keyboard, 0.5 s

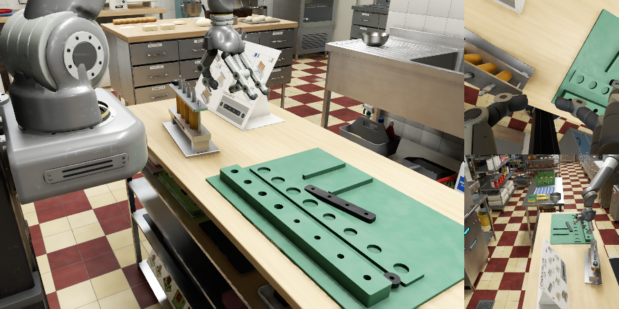R -24 324 1091, 2 100 -1, 78 -2 -62, 43, tips 0 -34 158, 30 122 159, 0 32 160, -30 125 157. Base. Camera 1375, 0 44 90, 100 0 0

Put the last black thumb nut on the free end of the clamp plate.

> d65 f21 s116 e5
